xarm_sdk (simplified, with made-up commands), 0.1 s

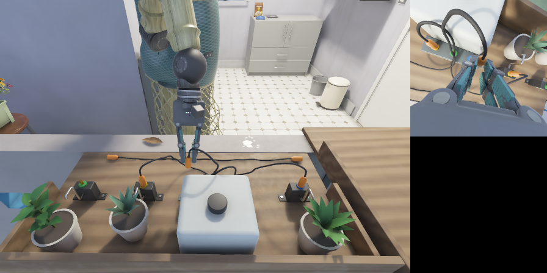R 709 -508 160, 32 -31 -89, -60 -79 6, 16. Camera 1051 -733 559, -59 49 -64, 64 77 0
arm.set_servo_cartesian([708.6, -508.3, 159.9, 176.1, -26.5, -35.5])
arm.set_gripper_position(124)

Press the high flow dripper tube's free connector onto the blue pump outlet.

arm.set_servo_cartesian([716.0, -506.4, 137.2, 179.7, -29.8, -40.0])
arm.set_gripper_position(0)
